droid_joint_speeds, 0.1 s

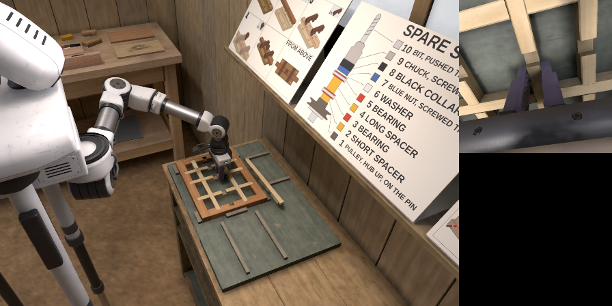R joints -72 100 107 110 86 71 -34, 678 153 826, -1 0 -100, 4 100 0, 16. Torso joints 630. Base. Camera 271 -796 1770, 33 70 -63, 90 -43 0

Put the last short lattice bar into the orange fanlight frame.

[0.00, 0.00, 0.00, 0.00, 0.00, 0.00, 0.00, 0.76, 0.000, 0.000, 0.000, 0.00]
